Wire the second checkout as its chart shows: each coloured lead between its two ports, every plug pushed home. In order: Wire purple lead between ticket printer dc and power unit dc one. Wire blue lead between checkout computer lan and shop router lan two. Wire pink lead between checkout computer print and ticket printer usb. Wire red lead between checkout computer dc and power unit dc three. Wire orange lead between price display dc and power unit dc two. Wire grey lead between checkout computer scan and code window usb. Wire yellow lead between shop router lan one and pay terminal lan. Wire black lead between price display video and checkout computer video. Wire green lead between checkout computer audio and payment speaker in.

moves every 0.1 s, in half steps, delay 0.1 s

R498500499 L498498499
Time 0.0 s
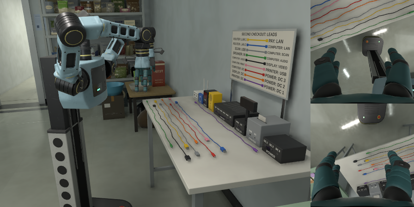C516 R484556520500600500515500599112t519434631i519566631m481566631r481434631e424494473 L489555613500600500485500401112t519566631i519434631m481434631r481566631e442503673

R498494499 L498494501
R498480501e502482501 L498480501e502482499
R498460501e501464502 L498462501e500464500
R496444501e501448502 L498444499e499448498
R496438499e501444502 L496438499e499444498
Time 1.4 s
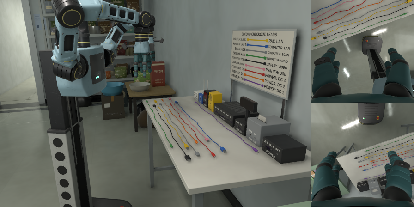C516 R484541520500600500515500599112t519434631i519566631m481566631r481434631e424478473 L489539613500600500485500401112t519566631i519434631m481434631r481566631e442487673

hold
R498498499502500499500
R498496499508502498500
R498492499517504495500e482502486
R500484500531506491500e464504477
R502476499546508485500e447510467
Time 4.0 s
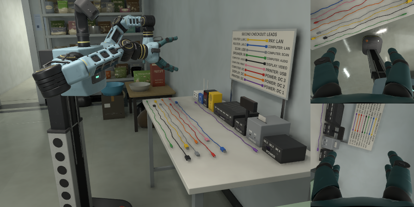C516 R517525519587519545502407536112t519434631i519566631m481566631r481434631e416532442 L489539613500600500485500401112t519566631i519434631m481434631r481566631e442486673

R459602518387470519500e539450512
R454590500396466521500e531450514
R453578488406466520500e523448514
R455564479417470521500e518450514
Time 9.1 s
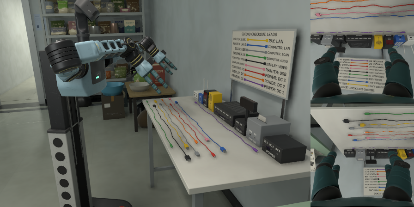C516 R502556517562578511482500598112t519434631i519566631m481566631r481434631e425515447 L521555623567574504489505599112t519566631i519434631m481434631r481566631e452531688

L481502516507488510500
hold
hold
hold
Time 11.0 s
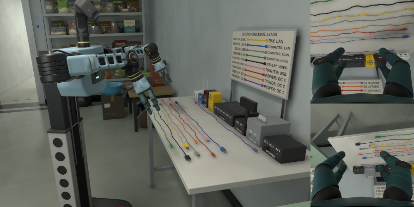C516 R493577499541591503494500600074t519456631i519546631m481546631r481454631e417523443 L516577641541591502494500600074t519544631i519454631m481454631r481546631e440532693

R460602409498518538500t500511500i500489500m500489500r500511500 L489600578500516537500t500489500i500511500m500511500r500489500
R460602409500518537500t500511500i500489500m500489500r500511500 L489600578502518537500t500489500i500511500m500511500r500489500
R462602409500518537500t500512500i500488500m500488500r500512500 L490600577502518537500t500488500i500512500m500512500r500488500
R462602409500518537500t500505500i500488500m500488500r500512500 L490602575504518536500t500495500i500512500m500512500r500488500
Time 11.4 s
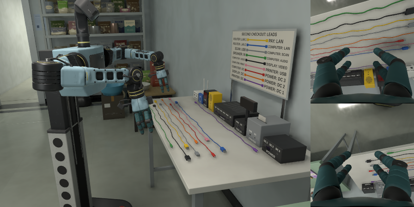C516 R487594483520598500504499600049t519469631i519534632m481534632r481466632e412529442 L514594654520598499504500600049t519531631i519466632m481466632r481534632e437533694

R462602409502518537500t500506500i500494500m500494500r500506500 L490602575504516536500t500494500i500505500m500505500r500494500
R466596414501516535500i500494499m500494499r500506499 L491598571505516534500i500506500m500506500r500494500
R475568439503512524500t500510498i500488497m500488497r500512497 L492568552505512524500t500494498i500507498m500507498r500493498
R485536467t500502499i500497499m500497499r500503499 L495536528504506513500t500487496i500519494m500519494r500481494
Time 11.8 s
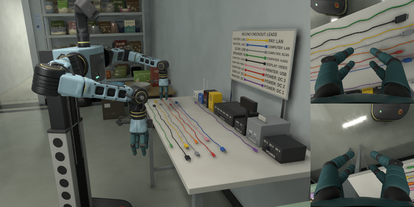C516 R480611468499600501514500599033t519476631i519525631m481525631r481475631e412532442 L512611666499600499514501599034t519524631i519474632m481474632r481525632e442536692

R493510490499502504500 L496510509t500499500i500501500m500501500r500499500
Rt500497501i500503501m500503501r500497501 L496500501i500497501m500497501r500503501
hold
hold
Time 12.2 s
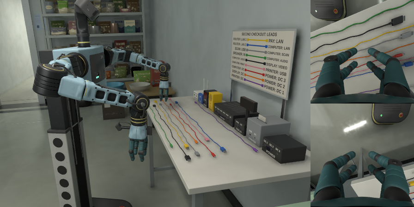C516 R479614466495600501516500599029t519477631i519522631m481522631r481478631e414533442 L511614668495600500516500599025t519521631i519480631m481480631r481520631e444537691

hold
Lt500501500
R500500500 L500498500
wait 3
R498498499
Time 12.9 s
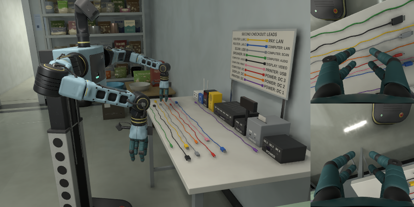C516 R479614466495600501516500599030t519477631i519523631m481523631r481477631e414533442 L512614668496600501515500599030t519523631i519477631m481477631r481523631e444537691

B505500503
B513501508
B522502514
B531502520
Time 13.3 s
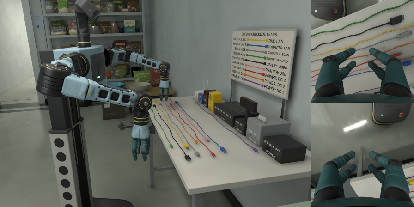C516 R483614467496600501514500599030t519477631i519523631m481523631r481477631e418533442 L513613670496600501514500599030t519523631i519477631m481477631r481523631e446537691

B540502525
B547503530
B552505533
L500500500 B556505536
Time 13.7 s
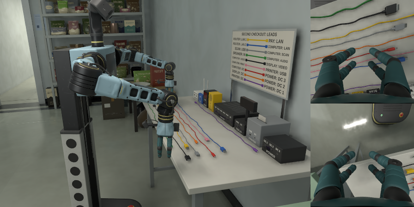C516 R509614473495600500506500600030t519477631i519523631m481523631r481477631e442533443 L523614677496600500506500600030t519523631i519477631m481477631r481523631e453537694

B559505537
B560505538
B559505538
B557505537
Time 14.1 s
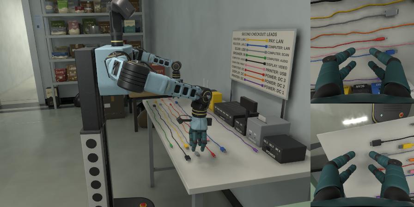C516 R544614485495600500496500600030t519477631i519523631m481523631r481477631e479533447 L536614689495600500496500600030t519523631i519477631m481477631r481523631e464537698

B554504534
B549504531
B542503527
B534503522
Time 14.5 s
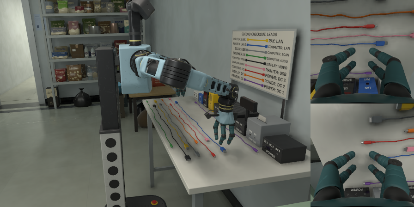C516 R573614498495600499486500599030t519477631i519523631m481523631r481477631e514533455 L545614701495600499486500599030t519523631i519477631m481477631r481523631e473537703

B525502516
B516501510
hold
hold
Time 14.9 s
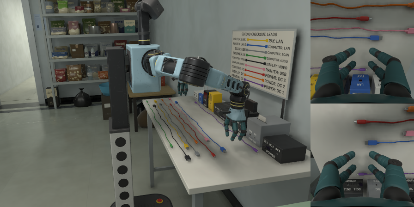C516 R585614505495600499482500598030t519477631i519523631m481523631r481477631e530533460 L549614707495600499482500598030t519523631i519477631m481477631r481523631e477537706

hold
R535508505501500498500t500506500i500495500m500495500r500505500 L533508505501500498500t500495500i500505500m500505500r500495500 B500500500
R574518511501500496500 L572520513501500496500
R604526517502500493500t500506500m500495500r500505500 L603528519502500493500t500495500i500505500m500505500r500495500
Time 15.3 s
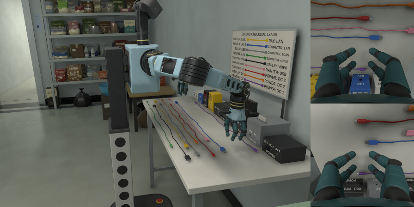C516 R587614505496600499482500598026t519479631i519521631m481521631r481479631e532532461 L551614707496600499482500598026t519521631i519479631m481479631r481521631e478537706

R611530517502502491500t500506500i500495500m500495500r500505500 L609530519502502493500t500495500i500505500m500505500r500495500
R602538515t500506500i500495500m500495500r500505500 L600538516t500495500i500505500m500505500r500495500
R589546513t500506500i500495500m500495500r500505500 L585548514t500495500i500505500m500505500r500495500
R565558509t500505500i500495500m500495500r500505500e556522559 L560560508t500495500i500505500m500505500r500495500
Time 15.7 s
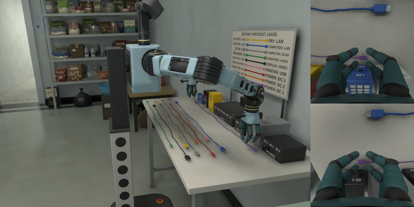C516 R605620508498600500483500599013t519487631i519516631m481515631r481485631e544533470 L569620710499600499483500598014t519515631i519484631m481484631r481515631e494542704

R539566506i500495500m500495500r500505500e540526547 L537566506t500495500i500505500m500505500r500495500
R517560501t500504499i500496499m500496499r500504499e526524532 L516558504t500496499i500506498m500506498r500494498
R504546499t500510495i500485493m500485493r500515493 L502546501t500487493i500520490m500520490r500480490
R499526498t500499500i500499500m500499500r500501500 L498526499t500495498i500508497m500508497r500492497
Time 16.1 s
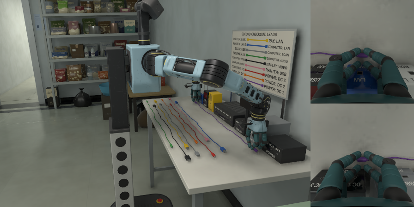C516 R612631509499600500483500599003t519492631i519510631m481510631r481490631e552537478 L575630711499600500483500599003t519509631i519490630m481490630r481509630e504548699

R496512499t500497501i500501501 Lt500489495i500515492m500515492r500484492
R491504498 L491502498t500496499i500506498m500507497r500493497
R482502497 L484500496t500504502i500495502m500495502r500505502
R474500495 L474500495m500496502
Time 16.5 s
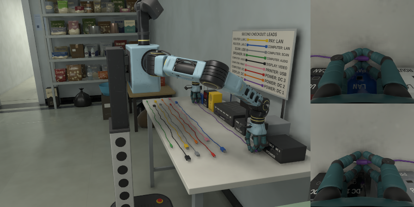C516 R612633509500600500483500599002t519491631i519509631m481509631r481491631e553539479 L575633711499600500483500599000t519506629i519494629m481494629r481505629e505550698

R465498493 L465498493i500496502m500496502
R459498493 L456498491
R456498491 L454498492
R467498495 L465498493
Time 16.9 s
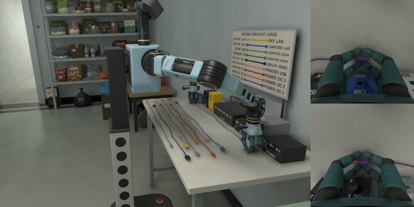C516 R606633508500600500483500599003t519491631i519509631m481509631r481490631e550538476 L569633710500600501483499599004t519510631i519490631m481490631r481510631e500548700

Lt500499500i500501500m500501500r500499500
hold
hold
hold
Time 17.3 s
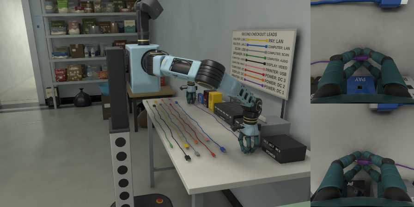C516 R603633507500600500483500599003t519491631i519509631m481509631r481490631e548538473 L566633710500600500483499598003t519509631i519490631m481490631r481510631e496547702

hold
hold
hold
L496498501
hold
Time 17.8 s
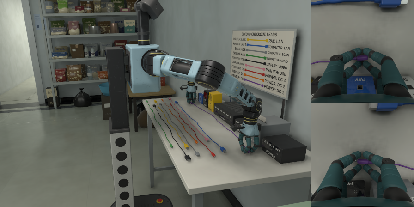C516 R603633507500600500483500599003t519491631i519509631m481509631r481490631e548538473 L566633710500600500483500598002t519509631i519491631m481491631r481509631e496547702

hold
hold
hold
hold
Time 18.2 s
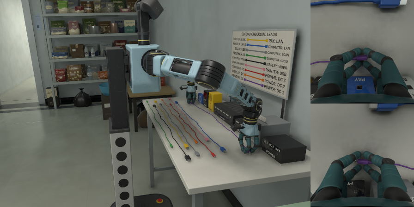C516 R603633507500600500483500599003t519491631i519509631m481509631r481490631e548538473 L566633710500600500483500598002t519509631i519491631m481491631r481509631e496547702

R498468499500504500500t500496500i500504500m500504500r500496500 L498468499499494498500t500504500i500496500m500496500r500504500
R498442499500512500500t500486500i500514500m500514500r500486500 L498442501499488498500t500514500i500486500m500486500r500514500e492474508
R498438499500524500500t500487500r500487500 L498438499500474500500
R496456501500536500500m500510500 L497456497498464501500
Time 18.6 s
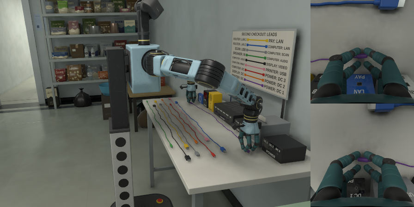C516 R604629507500600500485500599010t519486631i519513631m481513631r481487631e546536472 L566629710500600500480500598010t519513631i519487631m481487631r481513631e494546703

R497476503501544502500 L496476495499456502500
R497484503501546502500e502492501 L499484496499454502500
R497486503501548502500e502492501 L497486497501452502500
R494484502501548502500e499488498 L496484495500452500500
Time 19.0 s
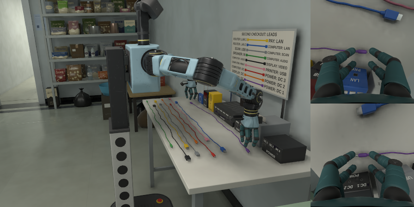C516 R603623508500600500508500600030t519477631i519523631m481523631r481477631e545534471 L566623709499600500459500591030t519523631i519477631m481477631r481523631e494543703

R494484502500548500500 L495484495500452500500
R494486500500546500500 L495484495498454501500
R496486501501546502500 L497486497498454501500
R496488499501548502500 L498488499498454501500
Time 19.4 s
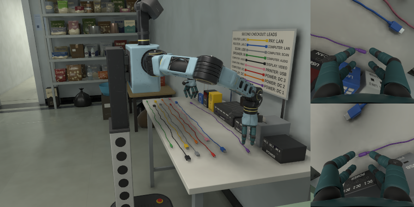C516 R603621508500600501535500594030t519477631i519523631m481523631r481477631e545533470 L565621709499600499435500576030t519523631i519477631m481477631r481523631e493543704

R496488501501548502500 L498488499500452500500
R496488499501548502500 L496486499500452500500
R496486499501546502500 L496486499498452501500
R495486497501548502500 L496486499498454501500
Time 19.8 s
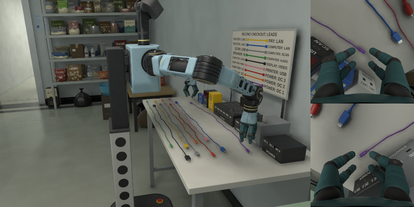C516 R602619508499600501559500581030t519477631i519523631m481523631r481477631e544533470 L565619709499600499417500556030t519523631i519477631m481477631r481523631e492542704

R498486499500548500500 L496486499498454501500
R498488499502548499500 L498486501498452501500
R499488498502546499500 L498486501498452501500
R497488497502546499500 L498488501498452501500
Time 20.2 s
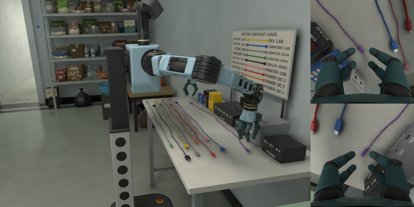C516 R602617508498600502579500561030t519477631i519523631m481523631r481477631e543532469 L565617709499600497405500531030t519523631i519477631m481477631r481523631e491542704

R497486497501548502500e499492498 L496488501500454500500e498500501
R499486496501548502500e498490499 L497488503500454500500e502492501
R499486496501548502500 L497486505500454500500
R498488494502544499500 L497486505498454501500
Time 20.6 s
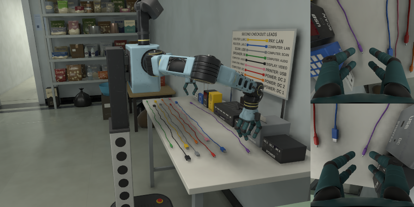C516 R602615508499600503593500538030t519477631i519523631m481523631r481477631e542532468 L565615709500600497400500504030t519523631i519477631m481477631r481523631e490541704

R499490496502532499500 L497490503500468500500
L498494501500482500500
hold
hold
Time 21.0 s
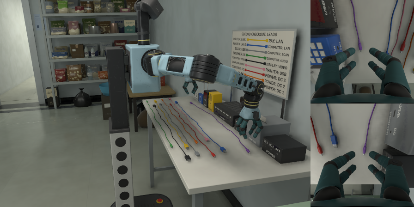C516 R602613507499600504598500518030t519477631i519523631m481523631r481477631e541531467 L565613710500600497401500484030t519523631i519477631m481477631r481523631e490540705

hold
R498500499
R500518508500506500500t500503499i500496499m500496499r500504499 L504518491499494498500t500497499i500505499m500505499r500496499
R504552528500518500500t500513496i500482494m500481494r500519494 L512550476499482498500t500486495i500520493m500520493r500480493
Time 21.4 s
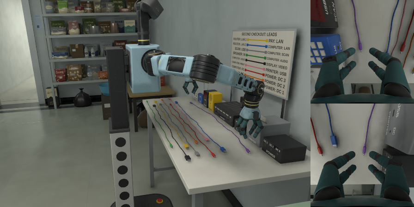C516 R602613507499600504598500517030t519477631i519523631m481523631r481477631e541531467 L565613710500600497401500483030t519523631i519477631m481477631r481523631e490540705

R507580540500524500500t500505499i500494499m500493499r500507499 L519580466498476499500t500495498i500507498m500507498r500493498
R509594541499522498500t500514495i500480492m500479492r500520492 L521594465498478501500t500485495i500522491m500522491r500478491
R506586529499514498500t500495502i500507503m500508503r500492503e540526541 L514586475500484500500t500506503i500491504m500491504r500508504
R500570516499508498500t500494502 L506570486
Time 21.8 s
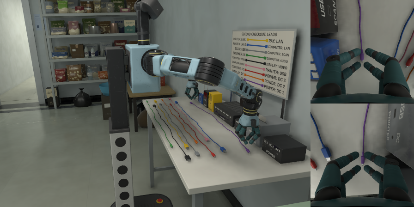C516 R604626513499600504600501506005t519488628i519509627m481508627r481492627e547535472 L568626705501600495404499471003t519511627i519493626m481493626r481508626e495544703

R497548505 L498546494i500486505r500513505
L497524497m500493502
L498508499
R498504499
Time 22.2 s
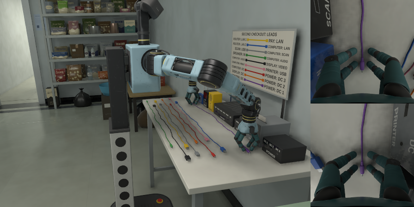C516 R604633515500600504600500503023t519480631i519519631m481518631r481481631e550537476 L569633704501600496405500469023t519520631i519480631m481481631r481519631e498548701

Rm500502500 Lm500498500
Rr500497500 Lr500502501
Rt500504500i500496500m500497500r500503500 Lt500495500i500505500m500503501r500497501
Rm500497501r500503501 Lm500503501
Rt500504500i500495500r500503501 Lt500495500r500496500
Rt500504500i500495500m500496500r500504500 Lt500495500i500505500m500505500r500495500
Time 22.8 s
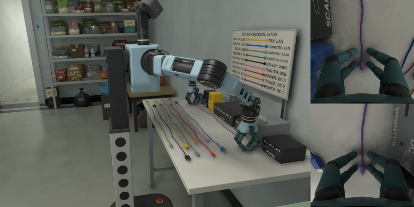C516 R604633515500600503600500503019t519482631i519518631m481518631r481482631e550537476 L569633704501600496405500469018t519517631i519483631m481482631r481518631e498548701

Rt500504500i500496500m500495500r500505500 Lt500495500i500505500m500506500r500495500
Rt500504500i500495500m500495500r500505500 Lt500495500r500495500
Rt500504500i500495500m500495500r500504500 Lt500495500i500505500m500505500r500495500
Rt500504500m500495500r500504500 Lt500495500i500505500m500505500r500495500
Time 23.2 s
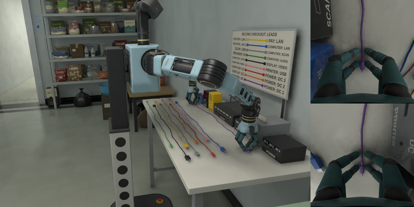C516 R604633515500600503600500503010t519487631i519513631m481515631r481486631e550537476 L569633704501600497405500469007t519511631i519488631m481486631r481514631e498548701

Rt500504500i500495500m500495500r500505500 Lt500495500m500501500r500499500
Rt500504500i500495500m500499500r500499500 Lt500495500i500505500
Rt500504500m500500499r500499500 Lt500495500i500505500
Rt500505500i500495500 Lt500494500i500506500
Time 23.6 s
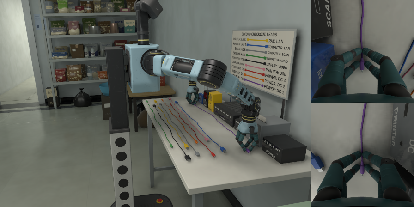C516 R604633514500600503600500503000t519491631i519508631m481513632r481487631e550537476 L569633704502600497405500469000t519507632i519491631m481487632r481512631e498548701

Rt500505500i500494500 Lt500494499i500507499
Rt500506499i500493499m500501500 Li500509499
Rt500503499i500496499m500499500r500501500 Lt500485492i500522489m500519492r500482492
Rt500515492i500478488m500481492r500519492 Lt500474482i500537473m500535478r500465478
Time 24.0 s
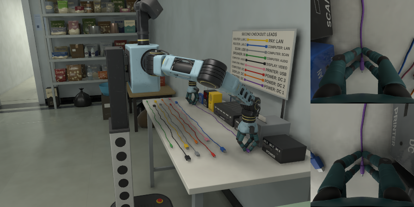C516 R604633514500600504600500503000t519493633i519507633m481514631r481486631e550537476 L569633704502600496405500469000t519505633i519491633m481486632r481513631e498548701

Rt500526483i500463473m500465479r500535478 Lt500466473i500546457m500544464r500456464
Rt500533475i500455458m500457466r500543465 Lt500467475
Rt500532476i500456459r500542466 Lr500458465
Rm500459467r500541467 Li500544459
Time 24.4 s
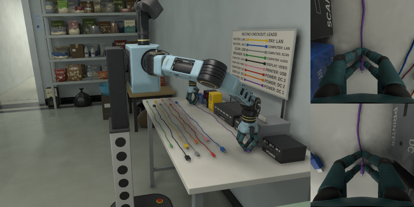C516 R604633514500600504600500503000t519495631i519505632m481511630r481489630e550537476 L569633704502600496405500469000t519503631i519494632m481489631r481510630e498548701

Rt500530478i500457461
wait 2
R496486501 L497482497
R496466501 L497460497
R497436503 L498424494
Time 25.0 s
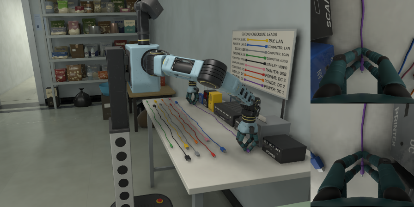C516 R604633515500600503600500503000t519496630i519505631m481511630r481490630e550537476 L569632704501600496405500469000t519503631i519494632m481489631r481510631e497548701

R495412504 L498398494
R495396505 L497380490
R496388507501500502500 L496372493
R496384514501498502500e490460493 L482374501
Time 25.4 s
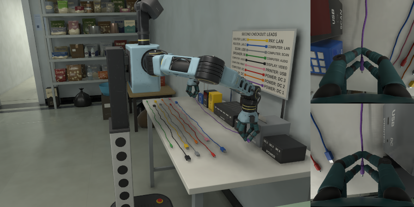C516 R604618515501600504600499503000t519496630i519505631m481511630r481490630e547533472 L569616703502600496405501469000t519503631i519494632m481489631r481510631e494543703

R492388525501494502500e495464497 L461384515
R487404549501486502500e507468509 L431414534
R479424574501478502500e518474520 L406446549
R471454597501474502500e535478538 L389476558
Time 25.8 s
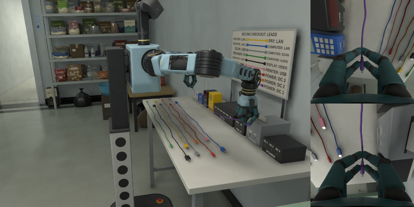C516 R603601521500600504600500508000t519496630i519505631m481511630r481490630e545527470 L562598706502600497405501469000t519503631i519494632m481489631r481510631e486537706

R470476608500472500500 L383492564
R469494612500470500500 L381500566
R468502615500470500500 L381504566499500502500
R468504615501470502500 L381504564e412478483
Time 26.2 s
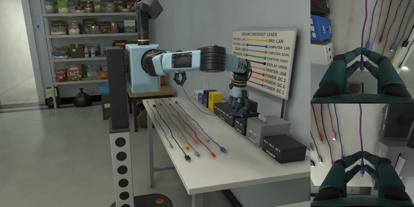C516 R598597539499600504597500524000t519496630i519505631m481511630r481490630e551524477 L543597716502600496405501469000t519503631i519494632m481489631r481510631e469533706

R468504615502470501500 L380502562e419482479
R468502615502470499500 L380502562e420488474
R467504613502470499500 L380502562e428488472
R469504612502470499500 L381502564e436488472
